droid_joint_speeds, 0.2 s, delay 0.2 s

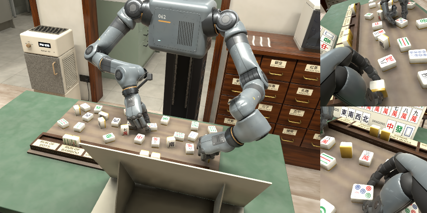R joints 27 38 -52 118 32 -60 65, 495 30 27, -18 43 -89, 96 25 -8, 14, tips 17 25 124, 25 66 125, 6 44 75, -13 40 67. L joints 36 40 -9 72 82 -101 -46, 573 294 45, -34 -8 -94, -36 93 5, 6, tips 16 -30 123, 25 -62 124, 6 -44 71, -13 -40 63. Torso joints 613. Base. Camera 1302 377 675, -79 -29 -53, -37 93 5

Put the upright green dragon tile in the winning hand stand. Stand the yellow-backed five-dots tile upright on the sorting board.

[0.16, 0.01, 0.00, 0.16, -0.07, -0.33, 0.08, 1.00, 0.002, 0.022, -0.005, -0.003, -0.020, -0.004, 0.000, 0.000, -0.007, 0.000, 0.000, -0.009, -0.12, 0.07, 0.17, 0.36, -0.01, 0.08, 0.55, 1.00, 0.000, 0.000, 0.000, 0.000, 0.000, 0.000, 0.000, 0.000, -0.009, 0.000, 0.000, -0.009, 0.000, 0.000, 0.000, 0.00]
